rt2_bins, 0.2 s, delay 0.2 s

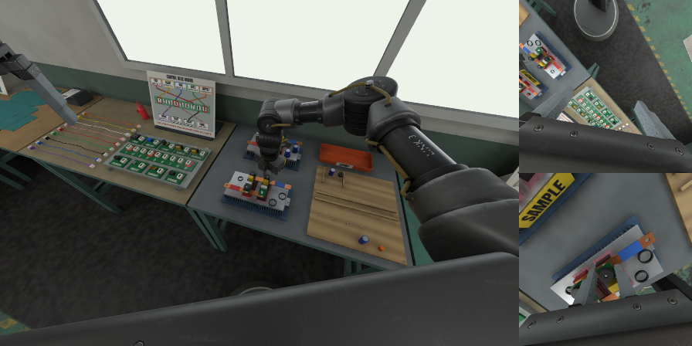R 558 -106 942, 0 0 -100, -76 -66 0, 32. L 400 321 1362, 0 0 -100, -22 98 0, 110. Base. Camera 124 -10 1532, 61 -8 -79, -14 -99 0

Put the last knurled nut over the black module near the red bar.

0 128 124 138 128 128 128 180 128 128 128 128 128 128 0 128 128 128
